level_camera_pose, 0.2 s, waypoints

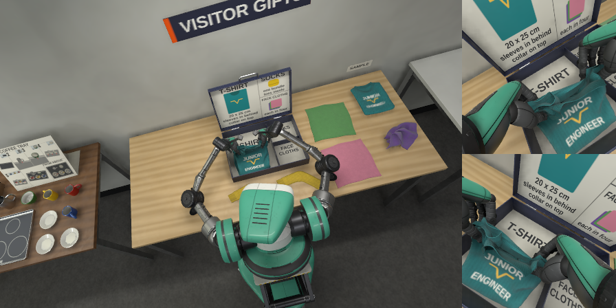R -36 1345 764, -20 93 -31, -30 25 92, 4, tips 16 33 126, 25 52 126, 8 52 127, -12 48 122, -28 49 109. L -173 1343 732, 30 93 -21, 9 -24 -97, 4, tips 16 -33 126, 21 -52 126, 3 -52 126, -13 -48 122, -28 -49 109. Base. Camera 2270, -14 87 47, 99 16 0
R491836441480593469470525592004t500500500i500500500m500500500r500500500l500500500 L457836433530593479509476403004t500500500i500500500m500500500r500500500l500500500 B500500500

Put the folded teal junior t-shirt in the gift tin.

R490842447481593468470526592000t503536484i495483492m497486493r500501499l500501500 L455842439530591471507468406000t504461483i498520492m502510495l500499500
